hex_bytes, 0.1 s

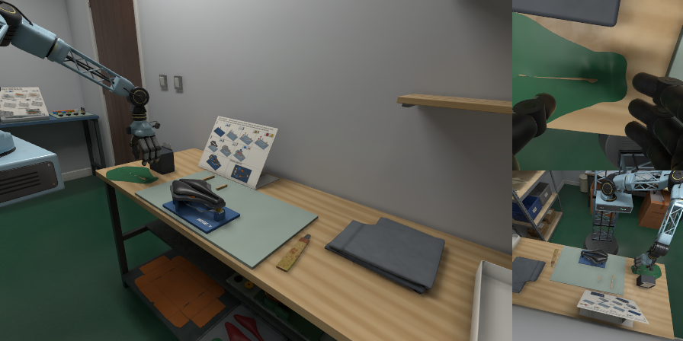R -505 403 1165, 0 100 -1, 82 -1 -57, 78, tips 0 -57 176, 30 44 178, 0 44 178, -30 44 178. Base. Camera 514, 1 36 93, 100 -4 0

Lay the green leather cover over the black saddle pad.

7E781185E80580C7E79DA8008248008007DC8008007DC8008007DD800800800800
